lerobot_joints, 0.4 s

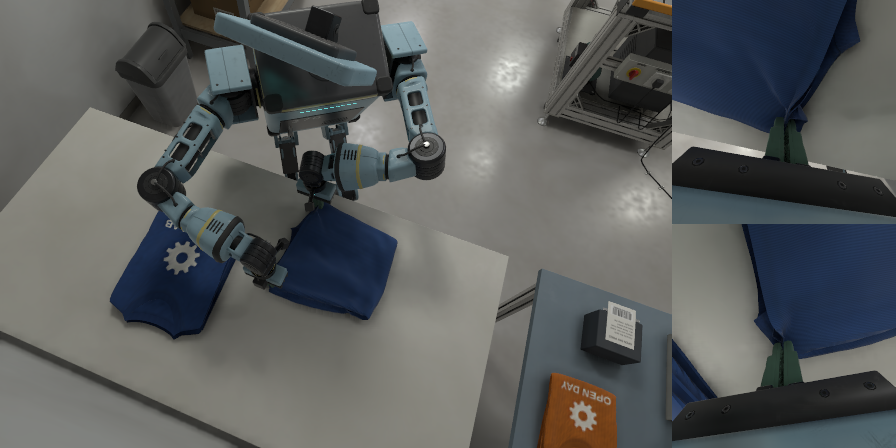R joints 110 47 -87 95 -98 83 -95, 552 -257 20, 3 3 -100, 59 80 5, 2. L joints 123 -2 -104 110 -93 81 75, 331 -61 22, 5 8 -100, -60 -79 -9, 3. Torso joints 365. Base. Camera 915 -196 1159, -40 14 -91, 24 97 4
{"right_j1.pos": 109.7, "right_j2.pos": 46.5, "right_j3.pos": -87.0, "right_j4.pos": 94.6, "right_j5.pos": -97.6, "right_j6.pos": 83.4, "right_j7.pos": -95.3, "right_grip.pos": 2, "left_j1.pos": 123.0, "left_j2.pos": -2.1, "left_j3.pos": -103.9, "left_j4.pos": 109.7, "left_j5.pos": -92.8, "left_j6.pos": 81.0, "left_j7.pos": 74.5, "left_grip.pos": 3, "t1.pos": 364.9, "forward.pos": 0.0, "left.pos": 0.0, "turn_left.pos": 0.0}

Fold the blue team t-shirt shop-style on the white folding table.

{"right_j1.pos": 109.6, "right_j2.pos": 47.1, "right_j3.pos": -87.0, "right_j4.pos": 95.0, "right_j5.pos": -97.5, "right_j6.pos": 83.4, "right_j7.pos": -95.6, "right_grip.pos": 0, "left_j1.pos": 122.8, "left_j2.pos": -2.4, "left_j3.pos": -103.6, "left_j4.pos": 109.5, "left_j5.pos": -93.0, "left_j6.pos": 80.7, "left_j7.pos": 74.8, "left_grip.pos": 0, "t1.pos": 364.9, "forward.pos": 0.2, "left.pos": 0.2, "turn_left.pos": 0.0}
